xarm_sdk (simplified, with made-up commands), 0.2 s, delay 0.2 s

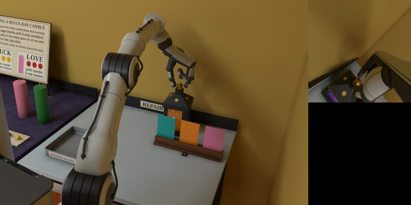R 791 101 1098, 1 1 -100, 52 -85 -1, 17, tips 21 39 177, 21 94 178, 9 62 105, -14 57 94, -30 55 84. Base. Camera -410 -451 1667, 77 44 -45, 51 -86 4
arm.set_servo_cartesian([790.6, 101.4, 1098.2, -179.7, -0.6, 31.3])
arm.set_gripper_position(108)
arm.move_thumb(21.4, 39.3, 176.6)
arm.move_index(21.2, 94.1, 178.4)
arm.move_middle(9.3, 61.8, 105.2)
arm.move_ring(-13.9, 56.7, 93.9)
arm.move_little(-30.2, 55.4, 84.3)
base.move(0.0, 0.0, 0.0)

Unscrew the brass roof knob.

arm.set_servo_cartesian([790.9, 101.7, 1095.7, -179.8, 0.3, 21.4])
arm.set_gripper_position(107)
arm.move_thumb(21.2, 39.8, 176.6)
arm.move_index(21.8, 93.2, 178.3)
arm.move_middle(9.2, 61.9, 105.4)
arm.move_ring(-13.9, 56.7, 93.8)
arm.move_little(-30.0, 55.6, 84.2)
base.move(0.0, -0.1, 0.0)
